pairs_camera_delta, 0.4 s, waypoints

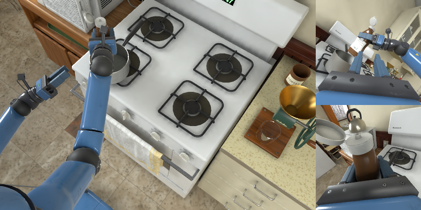R -210 -281 1102, -11 -70 71, 99 -8 7, 55. L -357 -126 1092, 79 -61 -6, 34 52 -78, 34. Camera 2029, 2 -46 -89

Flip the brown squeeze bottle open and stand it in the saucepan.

R: position x=+0 y=+12 z=+22 rotation rx=+0.1 ry=+0.0 rz=+0.0 grip=-11 | L: position x=+0 y=+0 z=+0
